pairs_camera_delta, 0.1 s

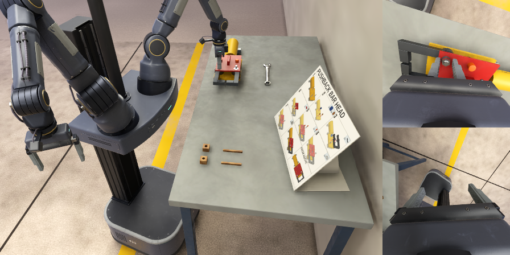R -390 102 899, 7 76 65, -96 22 -16, 110. L 150 -335 1602, 7 76 65, 2 -65 76, 30. Base. Camera 1712, -7 -76 -65

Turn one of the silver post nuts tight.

L: position x=-1 y=+0 z=+0 grip=-30
